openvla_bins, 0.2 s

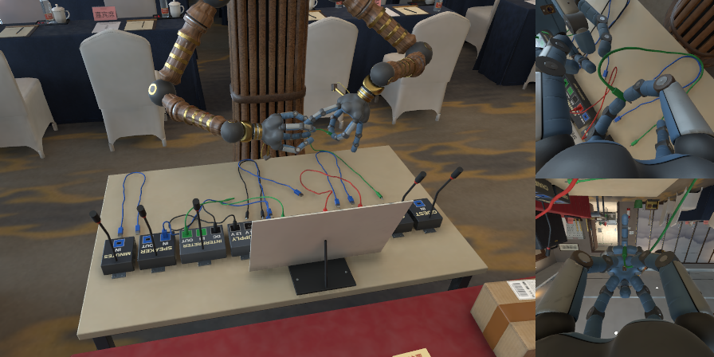R 150 -170 1498, 97 -2 23, -6 -99 16, 39, tips 0 -29 179, 29 0 179, 0 29 179, -29 0 179. L 238 -158 1529, -57 72 40, -19 -58 79, 4, tips 0 11 161, 116 0 177, 0 -12 161, -121 0 176. Base. Camera 965, 0 -80 -60

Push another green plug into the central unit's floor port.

134 129 127 110 119 118 63 128 126 128 130 128 128 128 130 128 126 128 128 128 128 128 128 128 128 0 128 128 128 128 128 128 128 128 128 128 128 128 128 128 128
